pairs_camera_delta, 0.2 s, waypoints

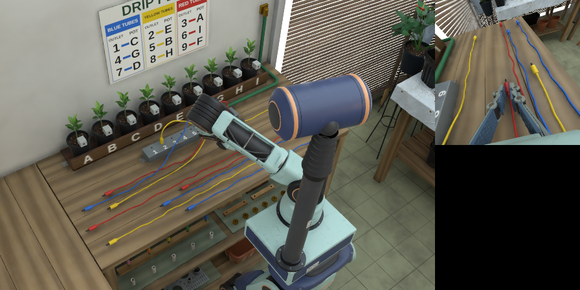R 122 -4 2002, 55 19 82, 59 61 -53, 12. Base. Camera 1486, 4 -68 -73

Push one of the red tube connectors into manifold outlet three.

position x=-3 y=-6 z=-11 rotation rx=-0.3 ry=-0.1 rz=+0.1 grip=-12 | base forward=+0 left=+0 turn_left=+0.0
